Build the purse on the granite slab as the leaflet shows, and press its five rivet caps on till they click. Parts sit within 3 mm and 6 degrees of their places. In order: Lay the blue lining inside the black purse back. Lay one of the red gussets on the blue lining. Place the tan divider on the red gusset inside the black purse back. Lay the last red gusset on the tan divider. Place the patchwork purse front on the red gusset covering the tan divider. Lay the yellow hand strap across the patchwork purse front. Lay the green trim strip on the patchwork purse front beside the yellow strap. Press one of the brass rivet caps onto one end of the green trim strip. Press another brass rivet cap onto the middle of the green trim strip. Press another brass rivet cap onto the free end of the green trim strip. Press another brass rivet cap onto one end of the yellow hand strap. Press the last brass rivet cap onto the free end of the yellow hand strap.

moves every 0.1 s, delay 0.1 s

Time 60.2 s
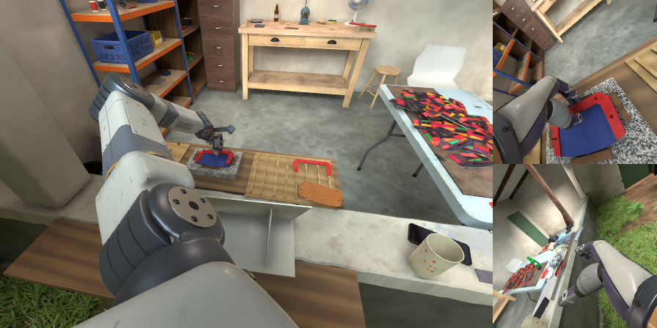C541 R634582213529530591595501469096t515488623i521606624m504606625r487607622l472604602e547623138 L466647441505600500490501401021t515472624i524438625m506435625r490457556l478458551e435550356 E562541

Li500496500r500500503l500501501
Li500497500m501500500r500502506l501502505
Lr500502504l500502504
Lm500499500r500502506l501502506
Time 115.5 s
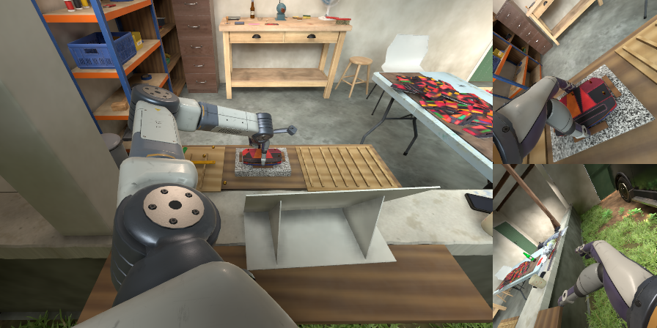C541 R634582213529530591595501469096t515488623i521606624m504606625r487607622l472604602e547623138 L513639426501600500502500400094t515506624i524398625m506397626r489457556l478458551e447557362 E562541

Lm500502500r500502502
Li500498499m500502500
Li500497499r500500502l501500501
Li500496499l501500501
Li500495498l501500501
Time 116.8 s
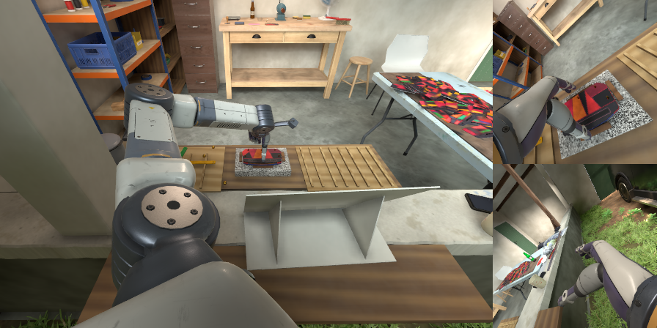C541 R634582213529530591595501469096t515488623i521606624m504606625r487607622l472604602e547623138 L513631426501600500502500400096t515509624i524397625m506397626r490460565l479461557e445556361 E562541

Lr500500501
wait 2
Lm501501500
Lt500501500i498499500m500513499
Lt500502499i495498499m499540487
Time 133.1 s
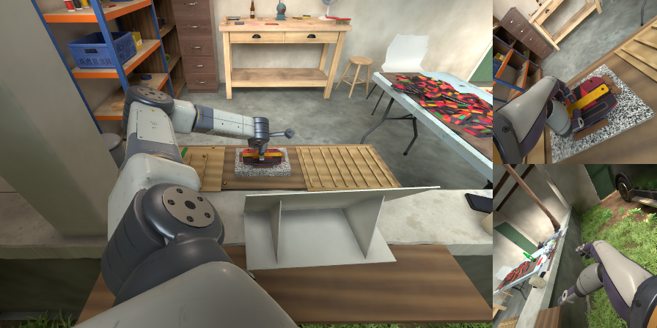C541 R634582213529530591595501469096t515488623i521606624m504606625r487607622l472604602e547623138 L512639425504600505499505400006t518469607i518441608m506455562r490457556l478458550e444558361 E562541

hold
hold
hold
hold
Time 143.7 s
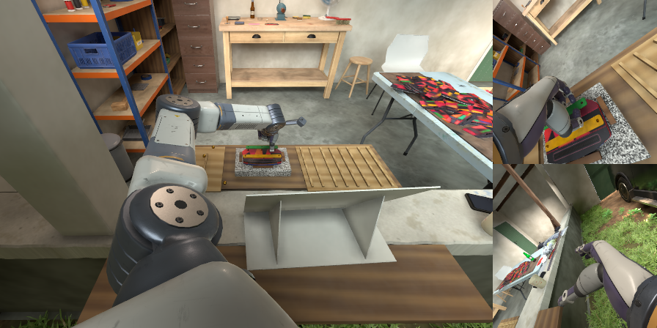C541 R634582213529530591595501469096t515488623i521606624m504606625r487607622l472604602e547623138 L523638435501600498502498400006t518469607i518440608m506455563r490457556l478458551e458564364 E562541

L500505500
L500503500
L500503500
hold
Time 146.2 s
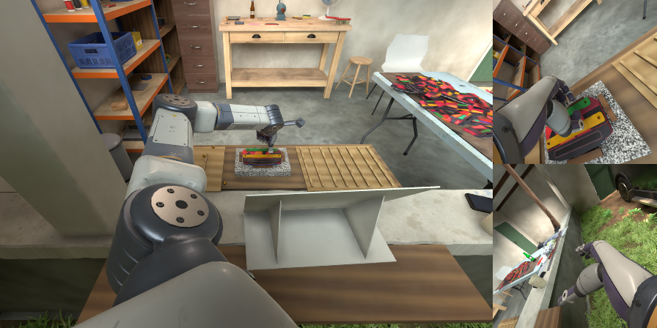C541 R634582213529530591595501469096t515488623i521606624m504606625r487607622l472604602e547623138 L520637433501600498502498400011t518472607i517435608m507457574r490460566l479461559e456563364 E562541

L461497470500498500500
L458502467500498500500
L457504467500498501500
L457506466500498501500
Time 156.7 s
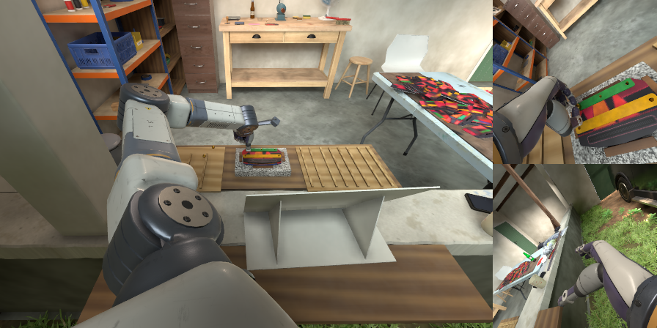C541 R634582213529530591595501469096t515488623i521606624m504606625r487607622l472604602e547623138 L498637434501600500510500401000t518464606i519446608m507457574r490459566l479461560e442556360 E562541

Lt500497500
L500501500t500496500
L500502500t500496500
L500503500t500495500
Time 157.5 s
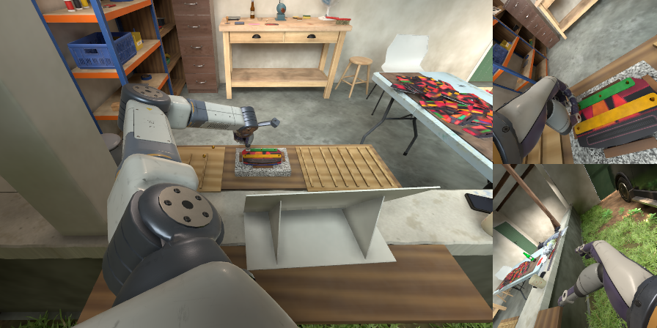C541 R634582213529530591595501469096t515488623i521606624m504606625r487607622l472604602e547623138 L498638435501600500511500401000t517460606i520449608m506457573r490459564l479461559e442556360 E562541

L500503499t503480486i503519485m500500497r500500497
L500504499t504479486i503519485m500500497l501499497
L499506500t504480486m500500497r500500497
L499507500m500500497l500500498
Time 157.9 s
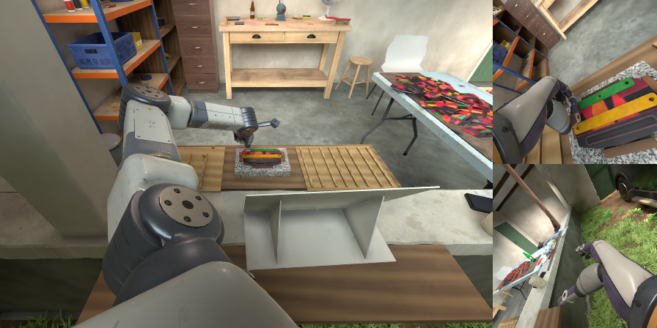C541 R634582213529530591595501469096t515488623i521606624m504606625r487607622l472604602e547623138 L498638435501600500510500401000t517459606i520450607m507457569r490460561l479460555e442556360 E562541

L499509500m500500497r500499497l500500498
L499509500499500501500m500500497l500499498
Lm500500497r500499498
Lm500499498r500499498l500499498
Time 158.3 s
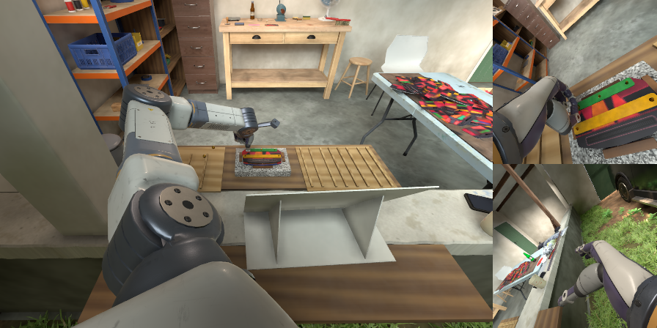C541 R634582214529529591595501469096t515488623i521606624m504606625r487607622l472604602e547623139 L499638435501600501511501401000t517459605i520450607m507457565r490459558l479460553e443557361 E562541

Lm500499498
Lm500499499r500499499l500499499
L499504499t504482488i504516488
L498496500t502493495i501504495m500500502r500502502l501501503
L490492504499498501500t501506500i499490500m500501508r500501505l501502507
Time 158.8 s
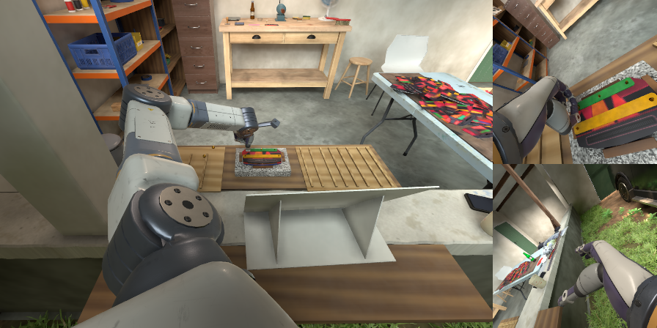C541 R634582213529529591595501469096t515488623i521606624m504606625r487607622l472604602e547623138 L498638435500600500511500401000t517459606i520450607m507455563r490458556l478458551e443556361 E562541

L476491510500495500500t501512501i498485501m500501506r500501509l500501505
L463497516500492500500r500500507l500501503
L453507520500490500500m500500502l500500502
L448515523500489500500m500500505r500500502
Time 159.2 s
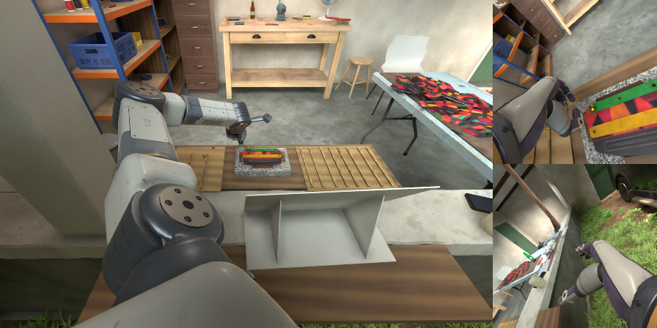C541 R634582213529529591595501469096t515488623i521606624m504606625r487607622l472604602e547623138 L489636439500600500518500402009t518470606i518436608m507456569r490460565l478460557e440554359 E562541

L446519524500489500500l500500502
L449517523501489500500
L454515521501490500500
L463512516500492500500
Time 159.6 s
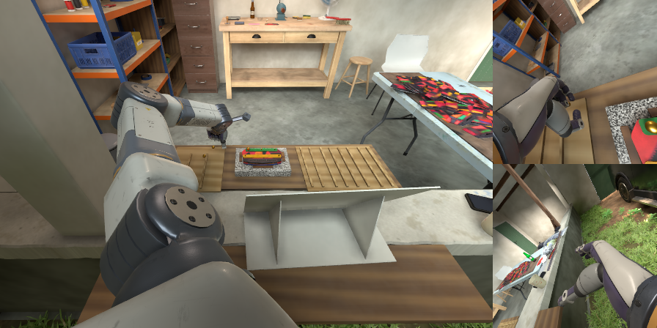C541 R634582213529530591595501469096t515488623i521606624m504606625r487607622l472604602e547623138 L468643447500600500532500405011t518471606i518435608m507457574r490460566l478461559e440555359 E562541

L475508511500494500500
L485505507
hold
L498501501
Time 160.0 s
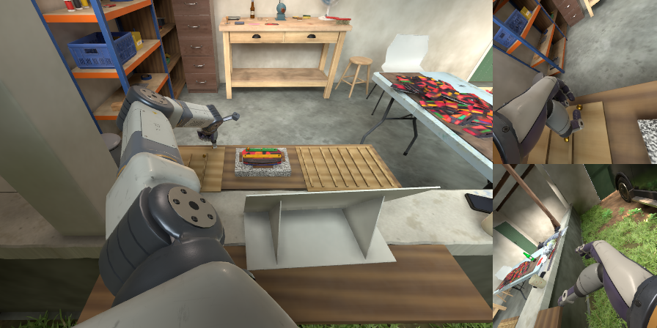C541 R634582213529530591595501469096t515488623i521606624m504606625r487607622l472604602e547623138 L459646452501600500539500408011t518471606i518435608m507457574r490460566l478461559e443558360 E562541

hold
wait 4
L499506500
L499511500
L499515499
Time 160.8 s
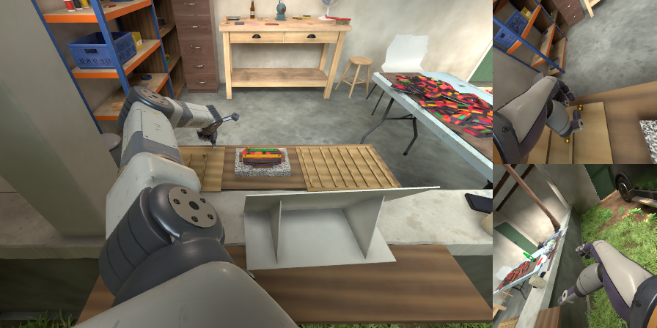C541 R634582213529530591595501469096t515488623i521606624m504606625r487607622l472604602e547623138 L459647452500600500539500408011t518471606i518435608m507457574r490460566l478461559e443559360 E562541

L500512500
L501508500
hold
hold
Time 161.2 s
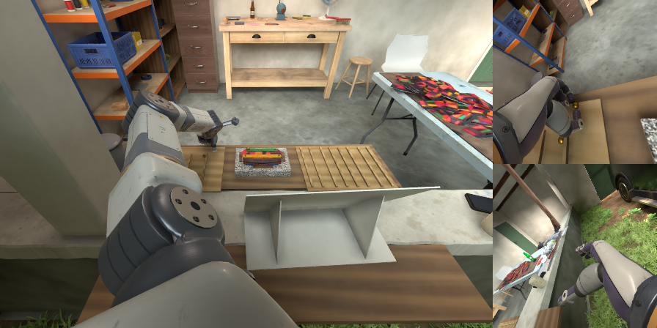C541 R634582213529530591595501469096t515488623i521606624m504606625r487607622l472604602e547623138 L459652451501600500538500408011t518471606i518435608m507457574r490460566l478461559e445561361 E562541

Lt500495500i501505500
hold
Li501505500
Li500505500
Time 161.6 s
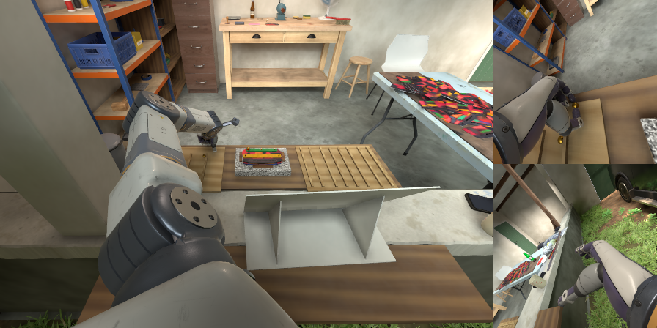C541 R634582213529530591595501469096t515488623i521606624m504606625r487607622l472604602e547623138 L459652452500600500539500408005t518467606i518439608m507456574r490460566l478461559e445561361 E562541

Li500505500
Li500501500
Lt500496497i501505497m500500499r500500499
Lt501489493i502511492m500500497r500500497l501500498
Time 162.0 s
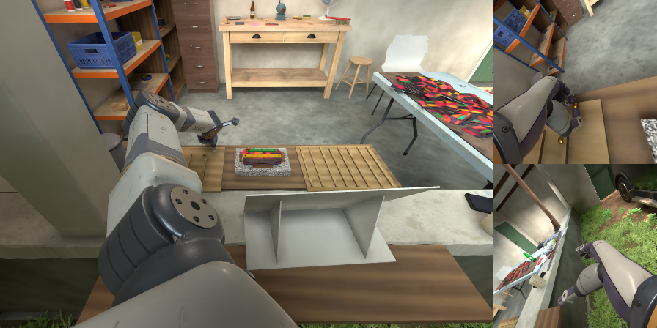C541 R634582213529530591595501469096t515488623i521606624m504606625r487607622l472604602e547623138 L458651452500600500539500408003t518467607i518441608m507456574r490460566l478461559e445561361 E562541

Lt502484490i503516489
Li503515491m500500497r500500497l501499497
Lt502483491i503517490m500500497r500500497
Lm500500497r500500497l501500498
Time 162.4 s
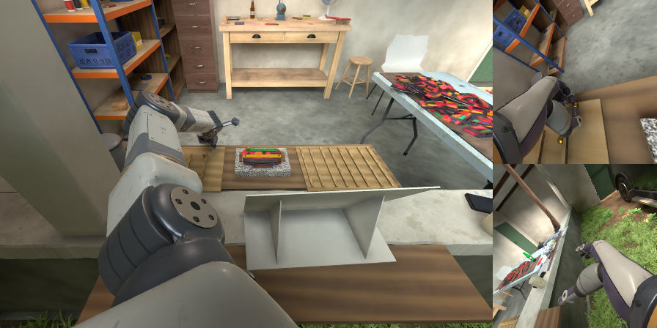C541 R634582213529530591595501469096t515488623i521606624m504606625r487607622l472604602e547623138 L459652451500600500539500408001t517465605i519443607m507456571r490460563l479460556e445561361 E562541

Li503517490m500500497r500500497l500500498
Lm500500497r500500497l500500498
L501496500500499500500
L502488499t504487492i503513492m500500497r500499497l500499498
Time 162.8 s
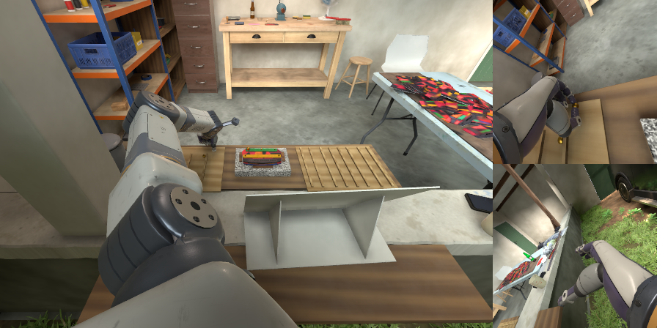C541 R634582213529530591595501469096t515488623i521606624m504606625r487607622l472604602e547623138 L459652452500600500539500408001t516465606i518443608m507456567r490460559l479460554e445561361 E562541

L512481496t503491495i502509495m500500497l500499498
L527479491500499500500t503493496i502507496l500499498
L542480486500498500500m500499498r499499498l500499498
L550480484500497500500t501492496
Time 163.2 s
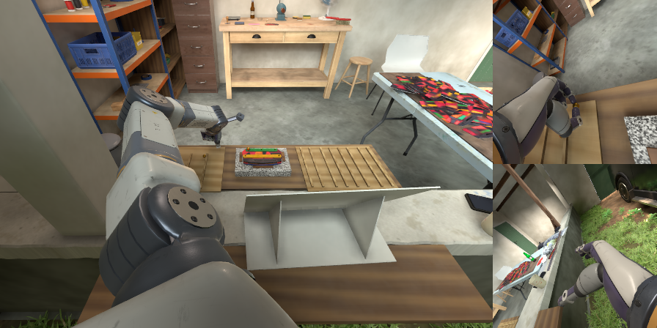C541 R634582213529530591595501469096t515488623i521606624m504606625r487607622l472604602e547623138 L465645449500600500540500408001t518466606i519443608m507456564r490459557l478459552e443558360 E562541

L554481483500497500500t501490495i501509494r499499499
L555482482500497500500t501489494i501511493r500499500
L555484482499497500500t501487493i501513492
L556488481499497500500t502485492i503514491r500499500e522507508
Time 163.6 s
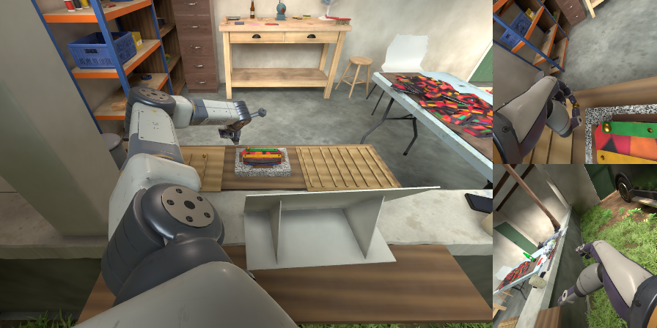C541 R634582213529530591595501469096t515488623i521606624m504606625r487607622l472604602e547623138 L486637443500600501544501410002t518466606i519443608m507455563r490458556l478458551e445558361 E562541

L555492482499497500500t502483491i503515490
L550496484500497500500t503483490i502516489
L540500487i504516489
L527501491500499500500
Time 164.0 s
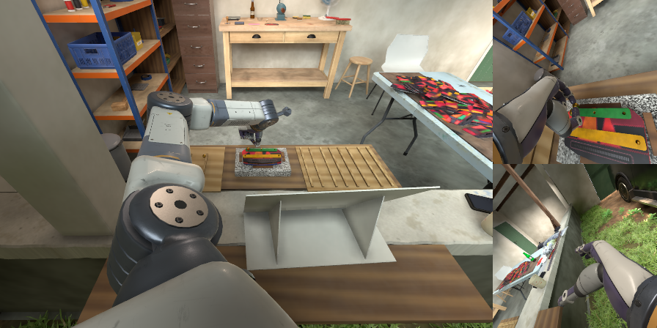C541 R634582213529530591595501469096t515488623i521606624m504606625r487607622l472604602e547623138 L506634436500600500548500412001t517466606i518443608m507455563r490457556l478458551e454561364 E562541

L515501495500499500500
L508500497
hold
hold
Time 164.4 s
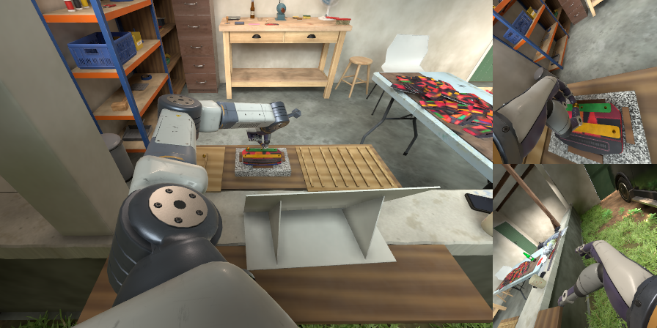C541 R634582213529530591595501469096t515488623i521606624m504606625r487607622l472604602e547623138 L512634434500600500549500413002t518466606i518443608m507455563r490457556l478458551e459563365 E562541

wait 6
L499505501t503480487i504518487
L499509501t503479487i504519487
L499511501501500500500
L500509501t503483490i503516490
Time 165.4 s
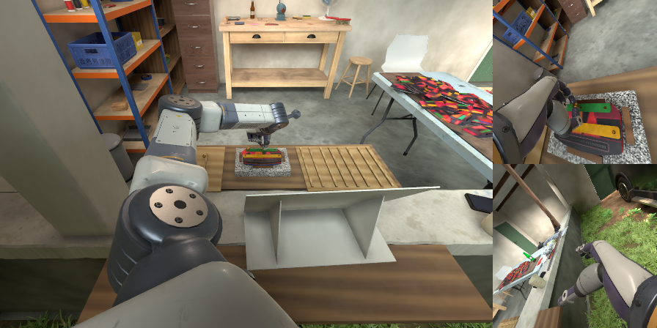C541 R634582213529530591595501469096t515488623i521606624m504606625r487607622l472604602e547623138 L512636434500600500548500412001t517466606i519443608m507455563r490457556l478458551e459564365 E562541

L500507501t503487493i502512493m500499498r500499499
L500506500t503491495i501509495m500499499
L499506500
L500507500
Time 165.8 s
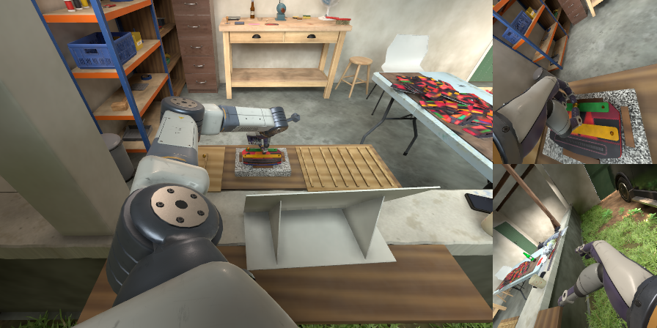C541 R634582213529530591595501469096t515488623i521606624m504606625r487607622l472604602e547623138 L512639435500600501548501412002t517466606i520443608m507455562r490457555l478458550e460565365 E562541

L500506500
L500508500t502489494i502510494
L500509500t502487494i503512493m500501501
L500510500t502485492i503514491
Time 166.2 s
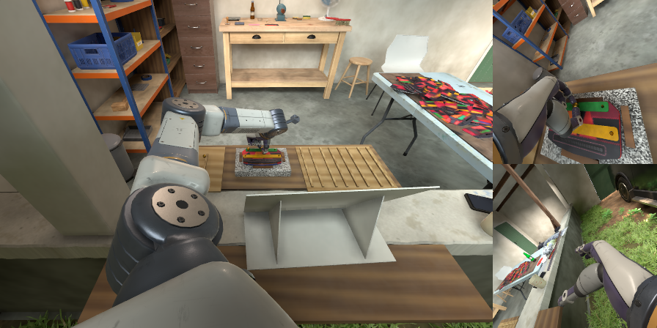C541 R634582213529529591595501469096t515488623i521606624m504606625r487607622l472604602e547623138 L512640435501600502549501413002t518466606i518443608m507454562r490456555l478458550e460566365 E562541

Lt502484491i503515490
Lt503482490i504516490
Lt503480490i504518489
hold
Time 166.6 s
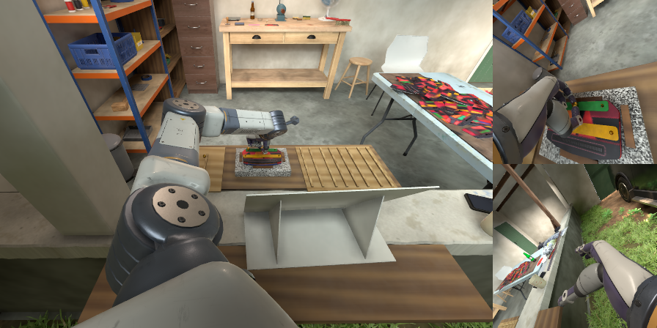C541 R634582213529529591595501469096t515488623i521606624m504606625r487607622l472604602e547623138 L512641435501600502548501413000t518465604i519444606m507455563r490456555l478458550e461566365 E562541

Lt503481490
hold
L500506500
L500504500t503482491i504517490
L500503500t502491496i502509496
L500501501t500501500i500501500
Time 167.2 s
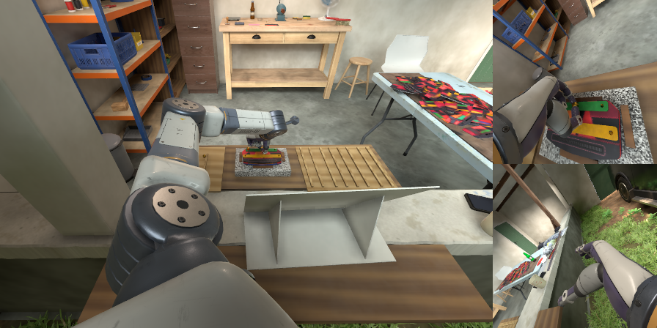C541 R634582213529529591595501469096t515488623i521606624m504606625r487607622l472604602e547623138 L512641435501600502548501412000t518465605i519444606m507455563r490456555l478458550e460566365 E562541

Lt500503501i500498500
L501501500t499504501i499496500
Lt500506500i499493500m500501503r500502502l500501502
Lt499506500i498492500m500501507r500501503l500501503
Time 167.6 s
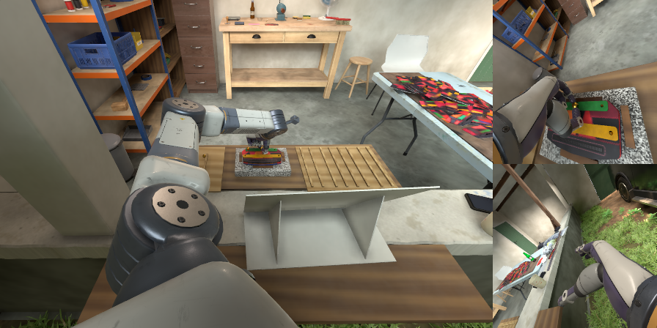C541 R634582213529530591595501469096t515488623i521606624m504606625r487607622l472604602e547623138 L512641435500600501548501413005t518468606i519441607m507455563r490456555l478458550e460566365 E562541

Lt499505501i498492501m500502507r500502507l501502506
Lt500500501i499494501m500500506r500501504l501501504
Li499498501m499500505r500503504
L500498500i500502500r500502503l501501503
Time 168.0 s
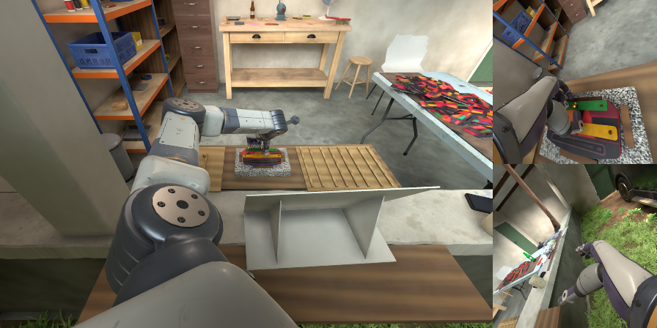C541 R634582213529530591595501469096t515488623i521606624m504606625r487607622l472604602e547623138 L512641435500600501548501412013t517473606i517432607m507457571r490459561l479460556e460566365 E562541

L500491500r500501503
L497484501500501500500m500500501r500500502
L486481501500503500500i500501500r500500502l500500502
L472483501500506500500r500499501
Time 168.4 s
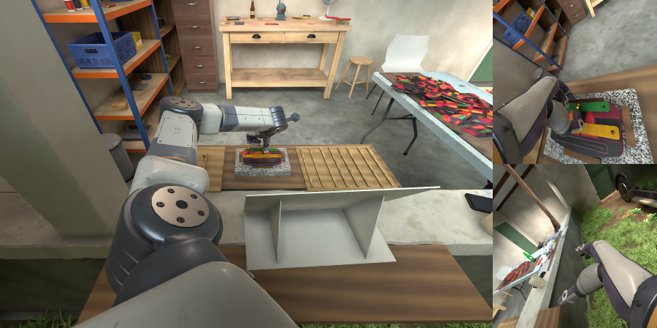C541 R634582213529530591595501469096t515488623i521606624m504606625r487607622l472604602e547623138 L511637435500600501548501412011t518472607i517434607m506457573r490461565l479461558e459565365 E562541

L457492501500510500500r500499501
L448501502500513500500
L444509502499514500500
L444512501499514500500
